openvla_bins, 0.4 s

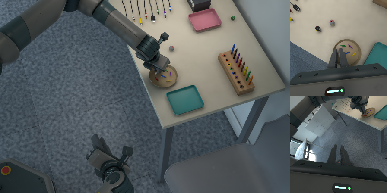R -154 143 1433, -31 -42 85, 70 50 50, 16. L 53 -116 1841, 17 24 96, 84 47 -27, 10. Camera 1540, 1 -51 -86

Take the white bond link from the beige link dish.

128 128 128 128 128 128 32 128 129 129 128 128 128 21
